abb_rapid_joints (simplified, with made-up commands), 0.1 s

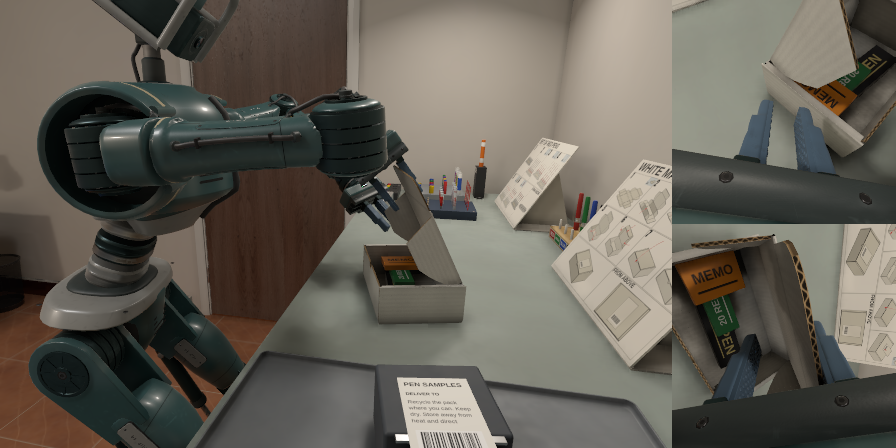R joints 95 14 -84 107 58 -96 -2, 487 13 1001, 62 0 -78, 78 1 62, 46. L joints 113 61 -133 124 38 -18 42, 482 150 908, 59 -56 -59, -78 -60 -20, 22. Torso joints 332. Base. Camera 319 -783 1165, 4 96 -27, 100 -4 1
T_ROB_R: MoveAbsJ [94.7,14.3,-84.1,106.8,57.9,-95.9,-1.5], v10, fine, tool0;
T_ROB_R: g_MoveTo 45.9;
T_ROB_L: MoveAbsJ [112.6,60.5,-132.7,124.0,38.4,-18.0,42.0], v10, fine, tool0;
T_ROB_L: g_MoveTo 21.6;
Set_torso [331.6];
Set_base [0.0,0.0,0.0];

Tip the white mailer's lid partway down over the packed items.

T_ROB_R: MoveAbsJ [94.8,14.3,-84.1,106.8,58.0,-95.9,-1.5], v10, fine, tool0;
T_ROB_R: g_MoveTo 45.7;
T_ROB_L: MoveAbsJ [121.9,53.3,-142.9,119.5,59.1,-10.3,25.7], v500, fine, tool0;
Set_base [-0.1,0.2,0.0];
